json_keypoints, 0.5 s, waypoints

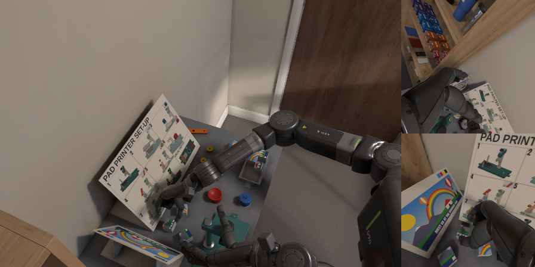R 665 -105 880, 10 52 -85, 98 -20 0, 32, tips 15 14 125, 15 80 125, 6 43 75, -10 40 66, -21 39 59. L 513 49 1198, 65 -72 -23, -65 -69 32, 96, tips 15 12 123, 21 -106 124, 4 -106 125, -13 -107 122, -28 -104 102. Base. Camera 447 338 1903, 13 -62 -77, -99 -16 -3
{"right": {"points": [652.2, -167.2, 982.2, 639.1, -99.5, 880.6, 690.3, -110.1, 880.4], "thumb": [15.0, 14.2, 124.6], "index": [14.9, 79.6, 125.3], "middle": [6.1, 43.5, 74.7], "ring": [-10.1, 40.3, 65.8], "little": [-21.3, 38.8, 59.2]}, "left": {"points": [434.6, 136.1, 1226.0, 475.1, 9.4, 1216.8, 550.4, 89.3, 1179.5], "thumb": [15.0, 12.0, 123.1], "index": [21.1, -105.6, 124.2], "middle": [3.9, -106.2, 125.3], "ring": [-12.6, -106.9, 121.5], "little": [-28.2, -104.4, 102.2]}, "base": [0.0, 0.0, 0.000]}

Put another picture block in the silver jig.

{"right": {"points": [652.4, -159.6, 933.4, 640.3, -92.1, 831.6, 691.2, -103.3, 831.5], "thumb": [15.0, 14.1, 124.6], "index": [14.9, 79.7, 125.3], "middle": [6.1, 43.5, 75.0], "ring": [-10.1, 40.2, 65.8], "little": [-21.0, 38.8, 59.3]}, "left": {"points": [434.4, 135.8, 1226.2, 474.8, 9.1, 1217.0, 550.3, 88.9, 1179.8]}, "base": [0.0, -0.1, 0.000]}
